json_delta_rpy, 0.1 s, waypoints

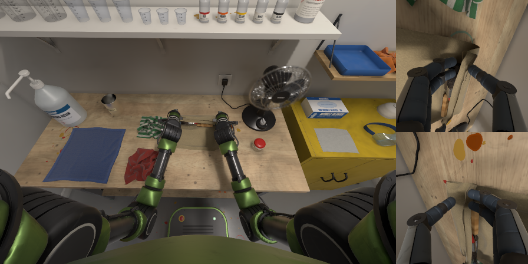R 625 -121 953, 55 0 -83, -83 6 -55, 20, tips 0 -19 145, 12 18 146, -12 18 146. L 629 121 964, 55 0 -83, 83 5 55, 20, tips 0 19 145, 12 -18 146, -12 -18 146. Base. Head 0 58. Camera 102 0 1677, 53 0 -85, 0 -100 0

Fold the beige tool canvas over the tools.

{"right": {"position": {"x": 0.0, "y": -0.1, "z": 1.9}, "rotation": {"roll": 0.0, "pitch": 0.5, "yaw": -0.1}, "grip": 0.22, "thumb": {"thumb_x": 0.0, "thumb_y": -3.2, "thumb_z": 0.6}, "index": {"index_x": 0.0, "index_y": 4.1, "index_z": 0.6}, "middle": {"middle_x": 0.0, "middle_y": 3.4, "middle_z": 0.7}}, "left": {"position": {"x": 0.0, "y": 0.0, "z": 1.2}, "rotation": {"roll": 0.1, "pitch": 0.5, "yaw": -0.4}, "grip": 0.21, "thumb": {"thumb_x": 0.0, "thumb_y": 3.6, "thumb_z": 0.3}, "index": {"index_x": 0.0, "index_y": -3.4, "index_z": 0.8}, "middle": {"middle_x": 0.0, "middle_y": -4.1, "middle_z": -0.1}}, "head": {"pan": -0.5, "tilt": -0.1}}
